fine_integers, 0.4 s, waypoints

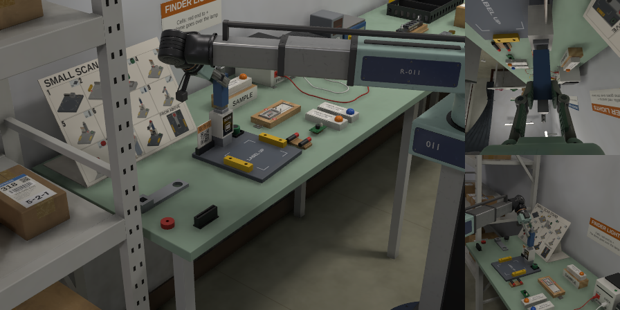R 243 -656 211, -77 -4 -64, 5 -100 0, 29. Base. Camera 1519 478 926, -66 -57 -49, -64 76 -1
24303,-65646,21083,28204,749,-13249,2912,0,0,0

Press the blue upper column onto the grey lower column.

24205,-65629,18965,28280,715,-13002,0,1,0,0
